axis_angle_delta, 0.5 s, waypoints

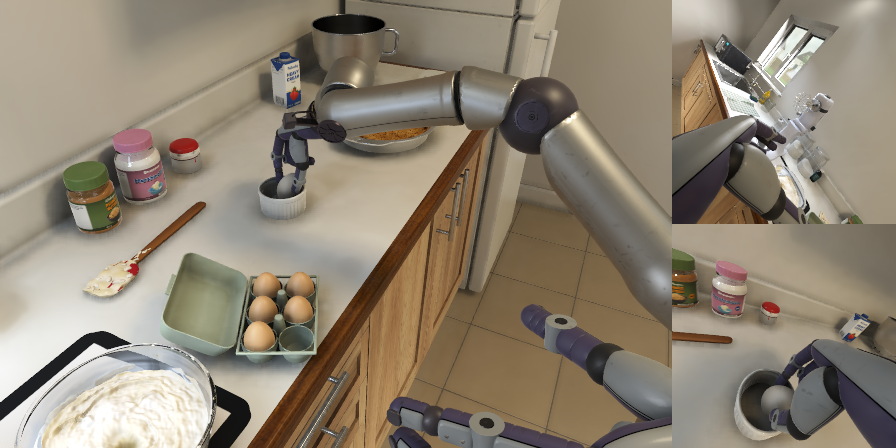R 713 -404 968, 10 15 -98, 82 -57 0, 9, tips 15 28 137, 25 74 138, 5 34 92, -11 29 82. L 276 130 1227, 89 -41 -21, -41 -91 1, 106, tips 17 12 136, 28 -115 137, 5 -116 138, -18 -116 134. Camera 267 365 1492, 34 -74 -58, -91 -41 -1

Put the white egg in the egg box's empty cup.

right position: -0.7 1.2 5.8; rotation: -0.37 -0.18 0.91 3.4; gripper: 0.0; thumb: 0.5 2.1 -0.6; index: -0.2 -2.0 -0.7; middle: 0.0 -0.3 -1.0; ring: 0.0 -0.1 -1.0
